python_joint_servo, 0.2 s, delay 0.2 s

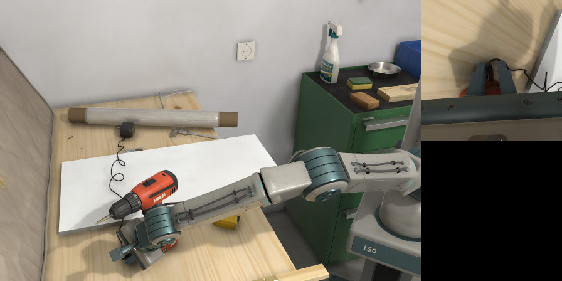R joints 29 66 -32 54 -4 43 156, 544 -601 23, -8 -61 -79, -18 -77 61, 18. Torso joints 479. Camera 1103 -43 830, -74 -42 -52, -49 87 0
arm.servo_j([0.513, 1.151, -0.565, 0.942, -0.064, 0.744, 2.725])
arm.gripper.move(0.018)
torso.move(0.479)

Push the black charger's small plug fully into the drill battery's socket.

arm.servo_j([0.421, 1.146, -0.643, 0.944, -0.100, 0.837, 2.803])
arm.gripper.move(0.040)
